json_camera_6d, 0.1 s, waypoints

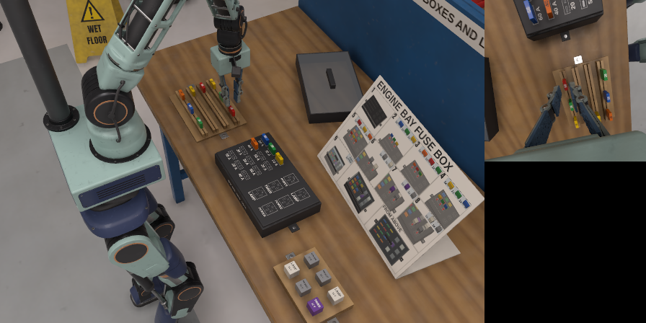R -31 -190 1516, 1 63 78, -89 36 -28, 22. Base. Camera 1156, -1 -63 -78
{"arm": {"position": [-0.031, -0.190, 1.516], "rotation": [0.458, 0.687, -0.564, -0.889, 0.359, -0.284], "gripper": 0.022}, "base": [0.000, 0.000, 0.000]}

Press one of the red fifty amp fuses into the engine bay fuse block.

{"arm": {"position": [-0.034, -0.186, 1.529], "rotation": [0.459, 0.688, -0.562, -0.889, 0.362, -0.282], "gripper": 0.022}, "base": [0.000, 0.000, 0.000]}
